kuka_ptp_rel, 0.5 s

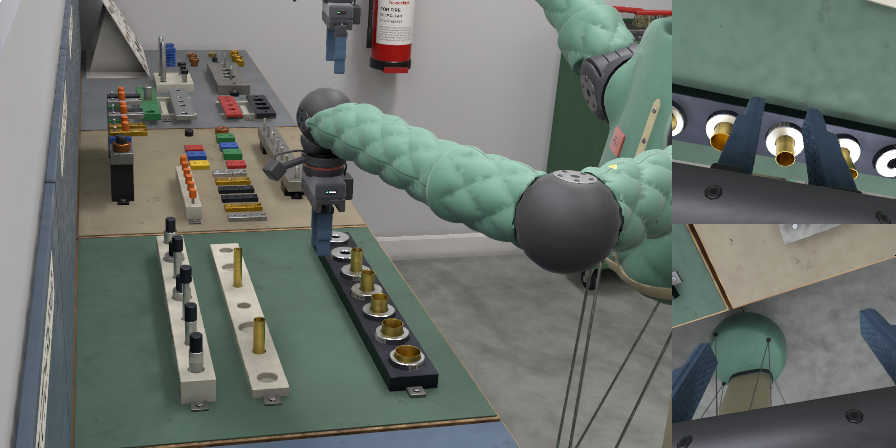R joints -19 124 27 118 -60 79 -142, 623 -400 305, 0 0 -100, 0 -100 0, 110. L joints 95 44 -92 112 -86 90 -107, 712 137 127, 0 0 -100, 9 -100 0, 31. Torso joints 607. Base. Camera 921 1614 737, -14 -92 -36, -99 14 5

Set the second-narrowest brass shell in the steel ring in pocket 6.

R: PTP_REL {A1 0.18, A2 0.01, A3 0.09, A4 -0.18, A5 0.21, A6 0.28, A7 -0.14}
L: PTP_REL {A1 0.15, A2 4.15, A3 -1.03, A4 -8.51, A5 -0.28, A6 -0.13, A7 -12.69}
SET_torso({t1 -3.4})
